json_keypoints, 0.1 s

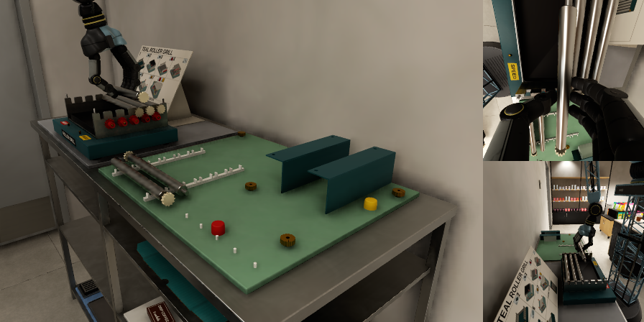R 546 11 195, 21 -12 -97, 91 -34 24, 20, tips 0 -22 175, 30 21 178, 0 21 178, -30 21 178. Base. Camera -227 -853 384, 81 47 -36, 50 -86 0
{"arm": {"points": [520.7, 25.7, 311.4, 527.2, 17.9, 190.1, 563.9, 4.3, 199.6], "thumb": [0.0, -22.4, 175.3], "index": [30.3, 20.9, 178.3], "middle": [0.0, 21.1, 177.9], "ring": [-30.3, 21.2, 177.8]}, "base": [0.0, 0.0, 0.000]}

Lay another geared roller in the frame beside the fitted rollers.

{"arm": {"points": [531.9, 93.7, 311.9, 557.0, 78.4, 194.9, 578.7, 70.4, 203.2], "thumb": [0.0, -12.2, 171.3], "index": [30.3, 13.9, 176.2], "middle": [0.0, 15.1, 175.9], "ring": [-30.3, 16.2, 175.8]}}
